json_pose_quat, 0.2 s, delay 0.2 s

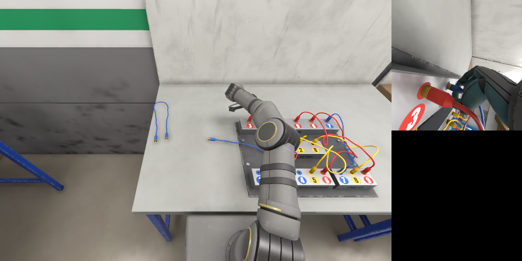R 573 -167 62, -57 -51 -65, 68 -73 -2, 1, tips 13 30 89, 15 49 92, 6 38 53. Base. Head 0 50. Camera 16 158 652, 64 0 -77, 0 -100 0
{"arm": {"position": [0.573, -0.167, 0.062], "rotation": [0.143, 0.843, 0.335, -0.395], "gripper": 0.001, "thumb": [0.013, 0.030, 0.089], "index": [0.015, 0.049, 0.092], "middle": [0.006, 0.038, 0.053]}, "base": [0.000, 0.000, 0.000], "head": [0.001, 0.873]}

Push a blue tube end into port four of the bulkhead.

{"arm": {"position": [0.573, -0.167, 0.063], "rotation": [0.144, 0.843, 0.335, -0.395], "gripper": 0.000, "thumb": [0.017, 0.048, 0.079], "index": [0.020, 0.029, 0.077], "middle": [0.006, 0.038, 0.055]}}
